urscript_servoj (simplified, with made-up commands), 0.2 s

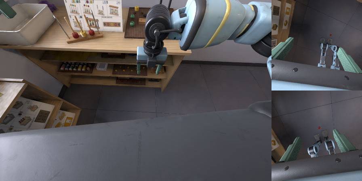R joints 128 29 -96 106 -86 85 85, 479 -94 853, -1 1 -100, -14 -99 0, 80. L joints 164 52 -98 98 -61 110 -130, 459 295 1116, 0 0 -100, 0 -100 0, 110. Torso joints 326. Base. Head -6 63. Camera 203 -6 1206, 45 -4 -89, -10 -100 0
right: servoj([2.2338, 0.5048, -1.6760, 1.8556, -1.5004, 1.4868, 1.4798])
right: rq_move(70)
left: servoj([2.8551, 0.8991, -1.7175, 1.7044, -1.0616, 1.9183, -2.2773])
left: rq_move(0)
set_torso([0.326])
set_base([0.000, 0.000, 0.0000])
set_head([-0.0972, 1.0983])

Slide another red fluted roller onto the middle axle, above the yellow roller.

right: servoj([2.2334, 0.5018, -1.6763, 1.8519, -1.5000, 1.4873, 1.4789])
left: servoj([2.8537, 0.9001, -1.7181, 1.7022, -1.0630, 1.9182, -2.2805])
set_base([-0.010, -0.030, 0.0026])
